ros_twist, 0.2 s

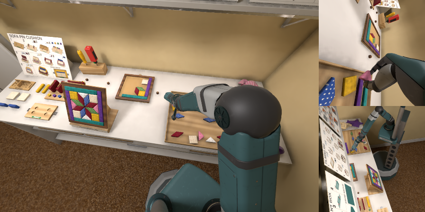R 373 494 77, 50 2 -87, -4 100 0, 12, tips 16 28 124, 16 66 125, 6 43 69. Base. Head 46 58. Camera -12 223 754, 37 38 -85, 72 -69 0

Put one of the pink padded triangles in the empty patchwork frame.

twist: {linear: {x: -0.025, y: 0.226, z: 0.001}, angular: {x: 0.00, y: -0.02, z: 0.24}}
gripper: {position: 0.000}
thumb: {thumb_x: 0.000, thumb_y: 0.000, thumb_z: 0.000}
index: {index_x: 0.000, index_y: 0.000, index_z: 0.000}
middle: {middle_x: 0.000, middle_y: 0.000, middle_z: 0.000}
cmd_vel: {linear: {x: 0.000, y: 0.000}, angular: {z: 0.00}}
head: {pan: 0.00, tilt: 0.00}
